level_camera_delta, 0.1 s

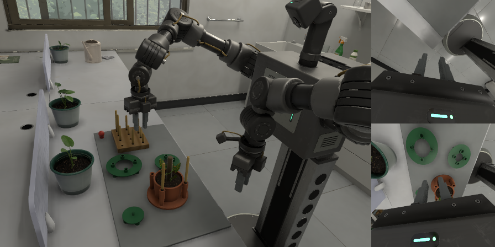R -128 526 882, 0 100 0, 79 0 62, 26. L 208 526 594, 0 100 0, 60 0 80, 30. Base. Camera 773, 4 49 87, 100 -8 0

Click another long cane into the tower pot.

R465504559500500500500 L500500500500500500500 B500500500
